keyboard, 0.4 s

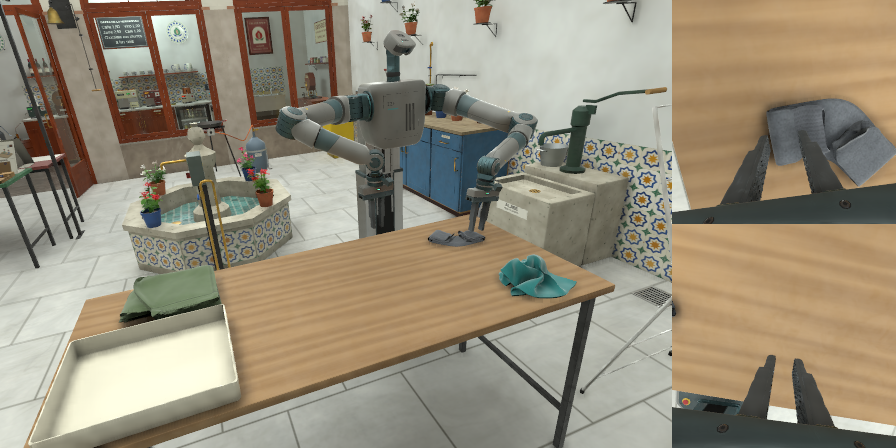R 121 611 1432, 1 100 1, -93 1 -37, 24. L 536 680 1491, -13 99 -5, -92 -14 -36, 40. Base. Camera 728, -3 39 92, 100 7 0

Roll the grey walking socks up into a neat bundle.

L> f17
